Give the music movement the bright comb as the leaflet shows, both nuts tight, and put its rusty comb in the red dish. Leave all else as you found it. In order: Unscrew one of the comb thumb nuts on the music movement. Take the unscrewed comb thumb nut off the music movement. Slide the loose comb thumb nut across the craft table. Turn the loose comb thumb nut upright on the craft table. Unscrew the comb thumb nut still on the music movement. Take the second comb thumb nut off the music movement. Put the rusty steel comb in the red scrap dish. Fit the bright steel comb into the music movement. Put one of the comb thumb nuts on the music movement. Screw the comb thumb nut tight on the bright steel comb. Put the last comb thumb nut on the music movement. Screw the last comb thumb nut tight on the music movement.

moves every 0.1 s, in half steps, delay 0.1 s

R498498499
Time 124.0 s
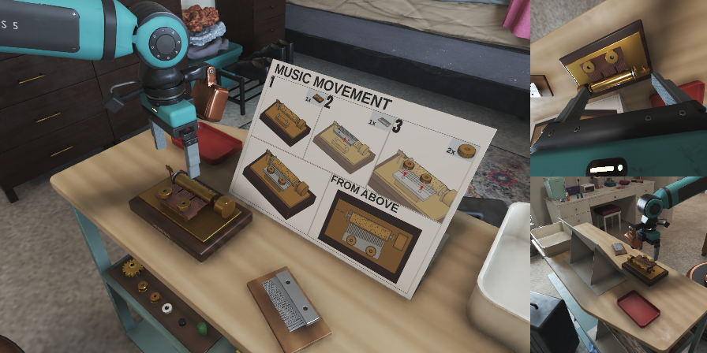C539 R458608388500600500434500575110

E504499
E512496
E517495
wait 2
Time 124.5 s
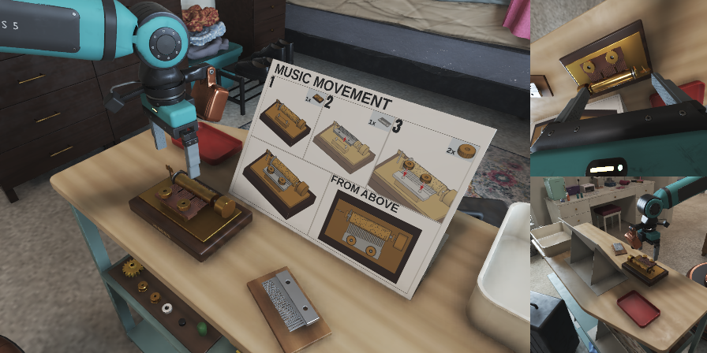C539 R458609388500600500434500575110

hold
hold
hold
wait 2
R496498499500506500495
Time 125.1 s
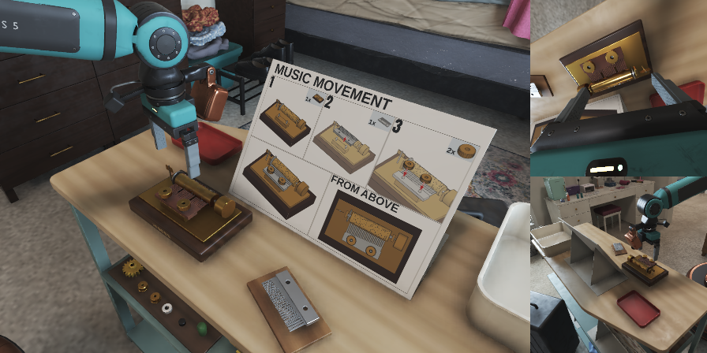C539 R458608388500600500434500575110

R494500495500512500480
R489502491500524500500
R486506486500532500485
R484508482500540500500
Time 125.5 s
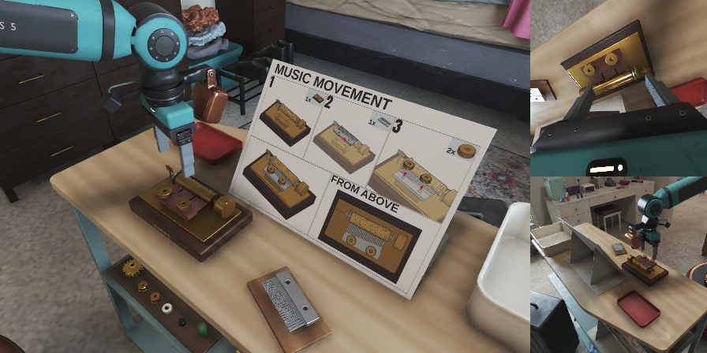C539 R457609387500600500440500580079

R481510479500544500484
R481510478500548500500
R480508478500548500487
R481508480500548500500
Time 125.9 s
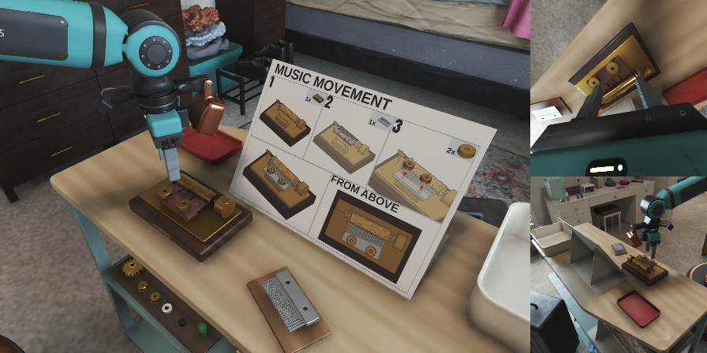C539 R454611384500600500461500592049

R482508480500544500494
R484506484500536500500
R488506489500526500500
R493502493500516500500
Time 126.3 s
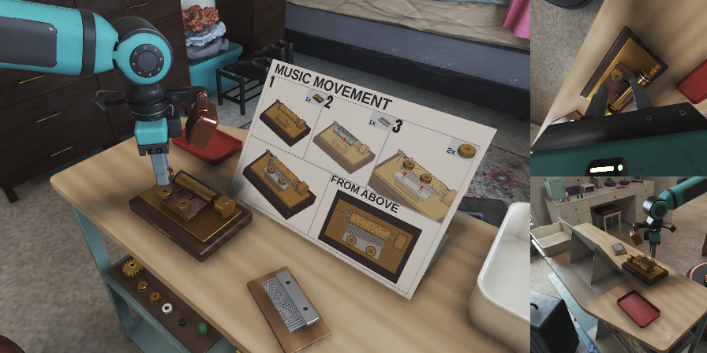C539 R452612382500600500483500599040

hold
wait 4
R496496500
hold
R496494500
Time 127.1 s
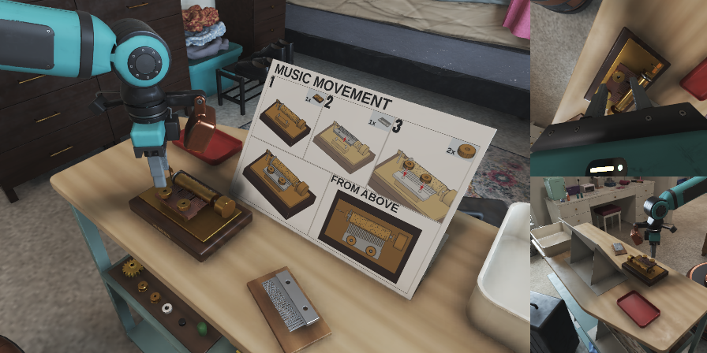C539 R451613381500600500488500599040

hold
hold
hold
hold
R498512500
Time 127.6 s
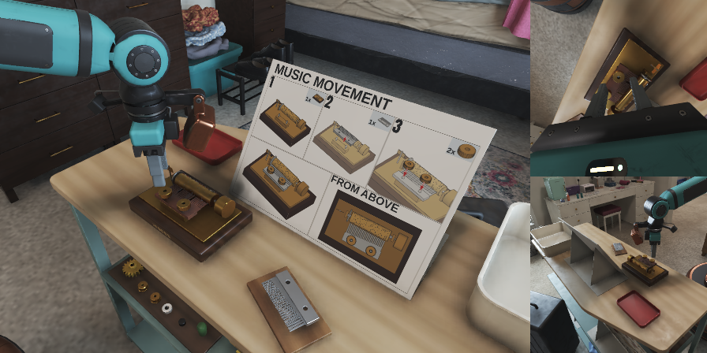C539 R451612381500600500488500599040

R498526500
R498542500
R498552500
R498550500
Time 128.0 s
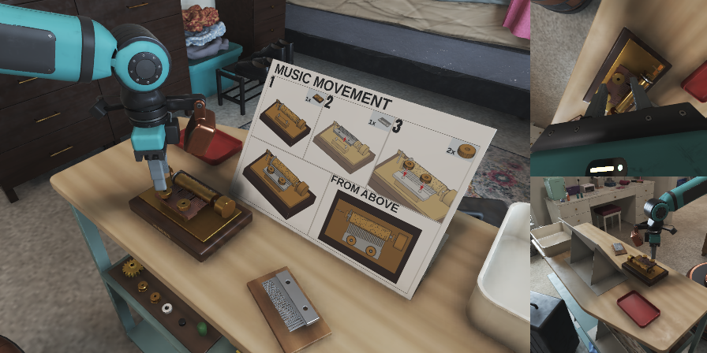C539 R451615381500600500488500599040

R498540500
R498524498
hold
hold
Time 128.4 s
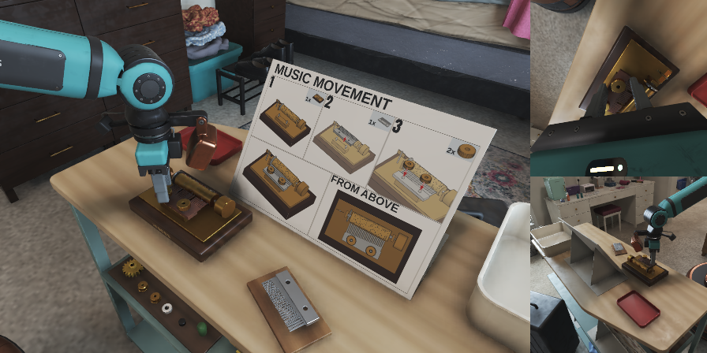C539 R451623381499600500488500599040

hold
R498498500500500498460
hold
hold
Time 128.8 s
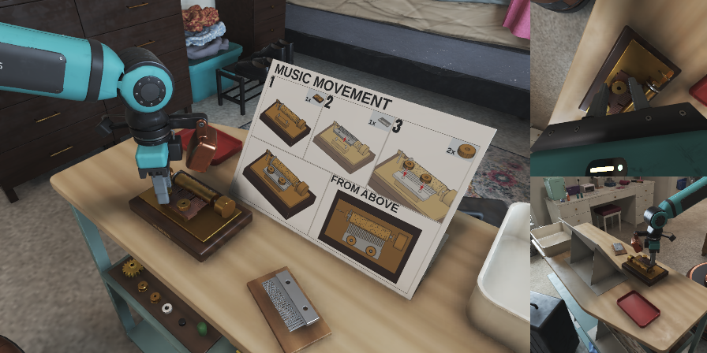C539 R451623381500600500488500599025

R498498500
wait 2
R498498500500454500500
R498498500500408500500
R498498500500368500500
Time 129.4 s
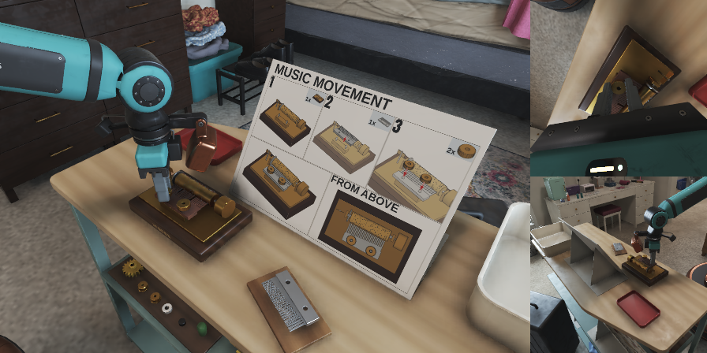C539 R451623381500600500478500598024

R498498499500354500500
R497498501500348500500
R497498500500348500500
R498498501500346500500
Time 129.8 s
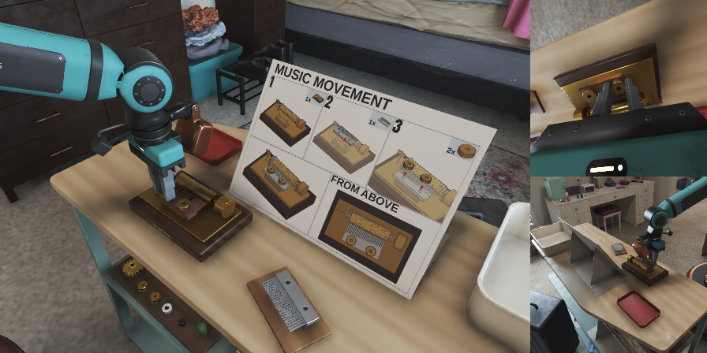C539 R451623381500600500422500563024

R496498502500346500500
R496498501500346500500
R496498502500346500500
R496498501500346500500
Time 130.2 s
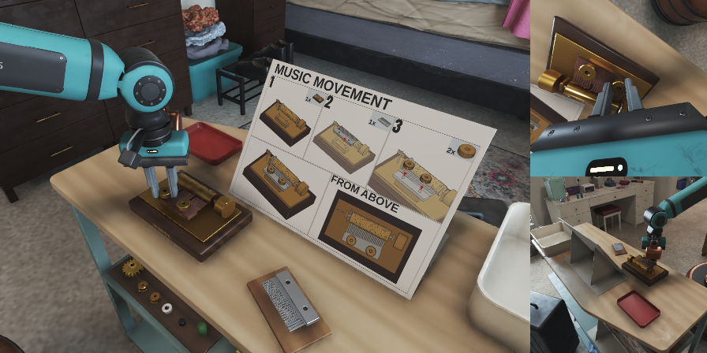C539 R452623381500600500401500484024

R496498500502346501500
R494498501502346501500
R494498500501346501500
R494498502500346500500
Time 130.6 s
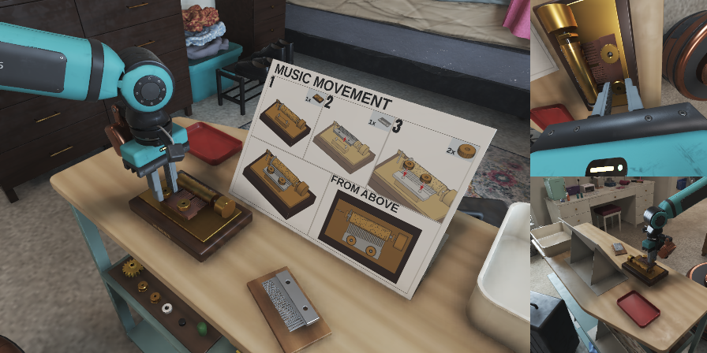C539 R452623381500600500445500416024

R494498500500354500500
R494498501500394500500
R494498500500438502500
hold
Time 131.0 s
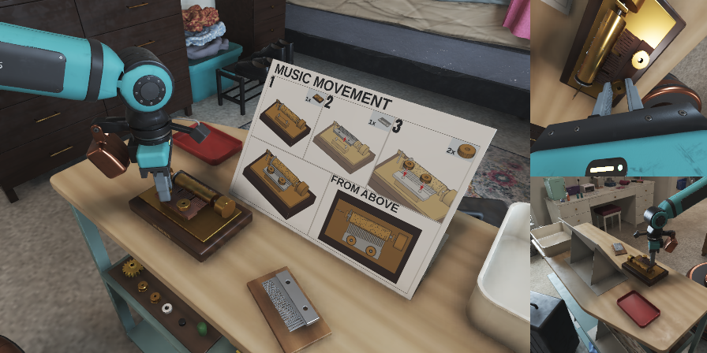C539 R452623381501600500520500402024

hold
hold
hold
R494498500499548502510
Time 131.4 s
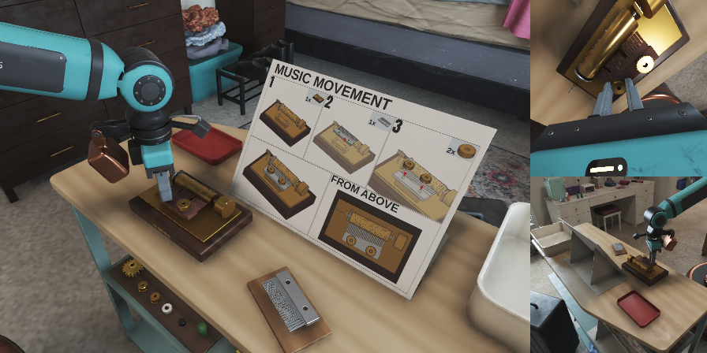C539 R452623381501600500531500405024

R494498500499594502509
R496498499500632500500
R498498500500648500500
R498498498500652500500
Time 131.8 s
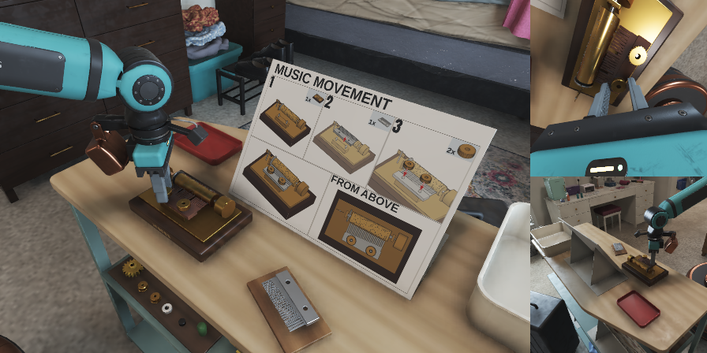C539 R451623381500600500495500400033

R498498499500654500500
R499498498500654500500
R499498498500654500500
R498496499501654498500
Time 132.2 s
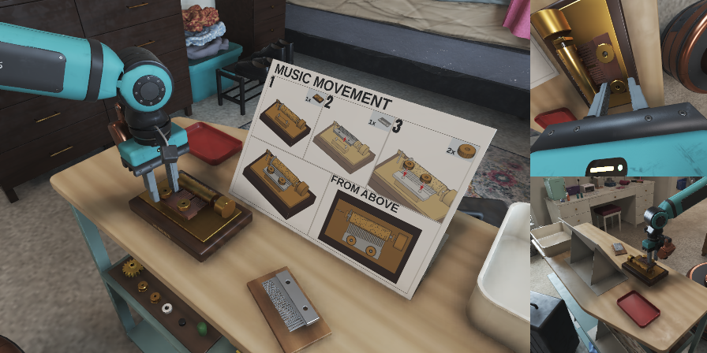C539 R451623381500600499417499445033

R498496499501654498500
R498496499501654498500
R498498500500654500500
R498498500500654500500
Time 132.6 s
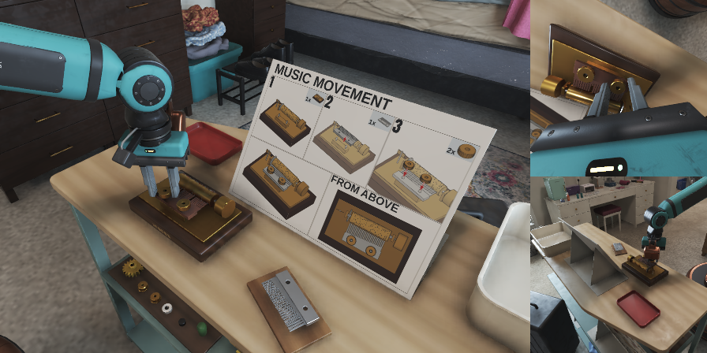C539 R451623381500600500401500515033

R498498501500654500500
R498498501500654500500
R499498499500652500500
R498498499500652500500
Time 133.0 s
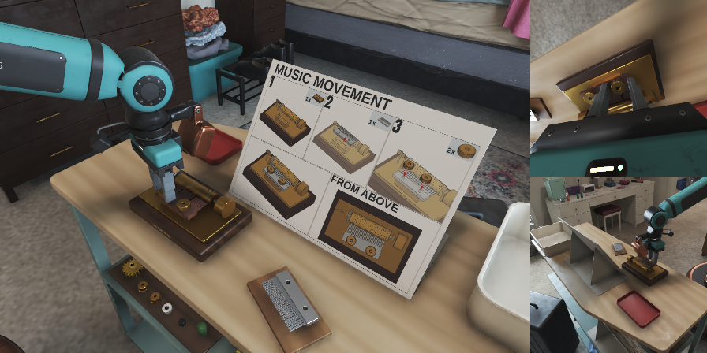C539 R451623381500600500454500589033

R498498499498654499500
R498496500498654500500
R498498500498654500500
R498498500500654500500
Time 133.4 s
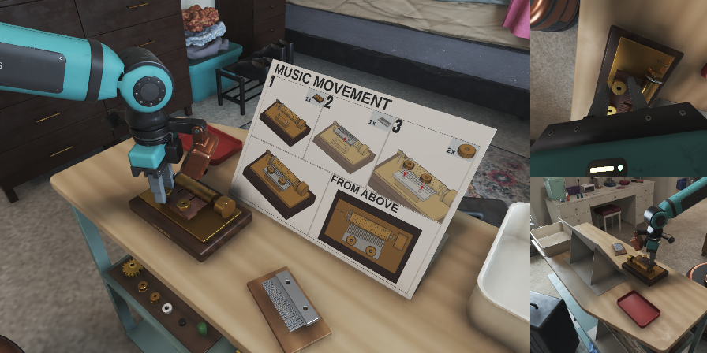C539 R451623381500600500524500597033

R497498499500654500500
R499498498500654500500
R498496499500654500500
R500498500500654500500
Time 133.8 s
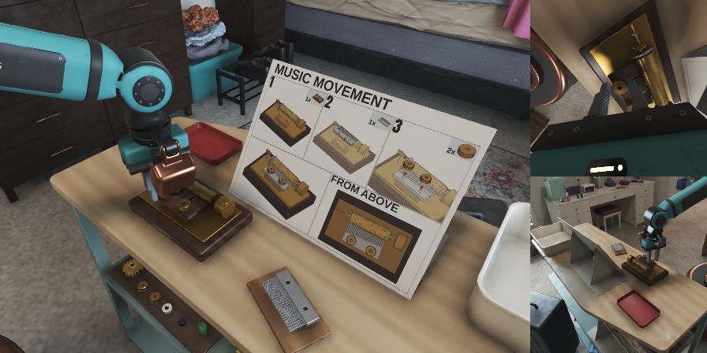C539 R451623381500600500593500537033

R498498499500654500500
R498498500498654500500
R498498500498646500500
R498496501500606500500
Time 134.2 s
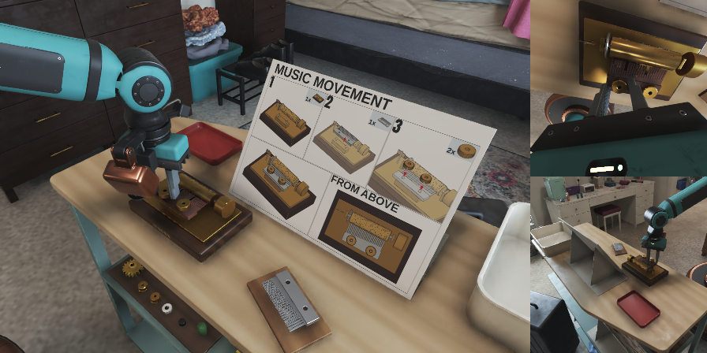C539 R451623381500600500594500466033

R500498500501562502500
hold
R499498499
R499498499500502500500
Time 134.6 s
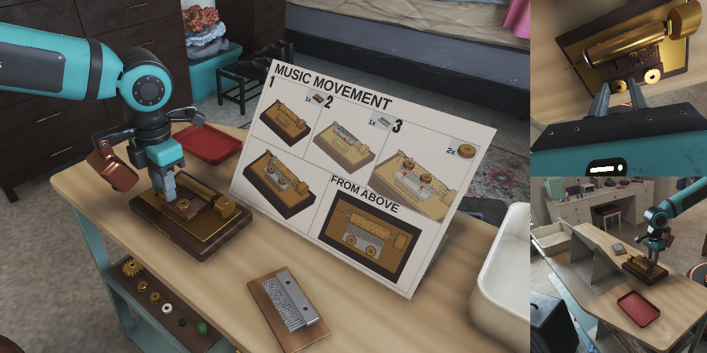C539 R451623381500600500569500427033

R497496500500500500467
hold
hold
R497498500
